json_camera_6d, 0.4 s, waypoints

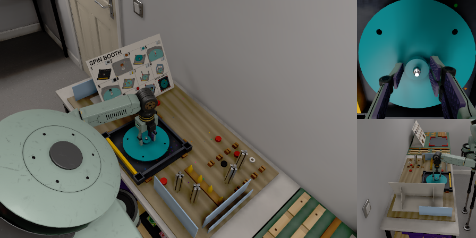R -145 89 1208, -10 67 74, 76 -43 49, 47. Base. Camera 1023, 9 -67 -74
{"arm": {"position": [-0.145, 0.089, 1.208], "rotation": [-0.639, -0.610, 0.469, 0.763, -0.426, 0.486], "gripper": 0.047}, "base": [0.000, 0.000, 0.000]}

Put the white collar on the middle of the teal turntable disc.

{"arm": {"position": [-0.144, 0.086, 1.205], "rotation": [-0.639, -0.610, 0.469, 0.763, -0.425, 0.488], "gripper": 0.054}, "base": [0.000, 0.000, 0.000]}
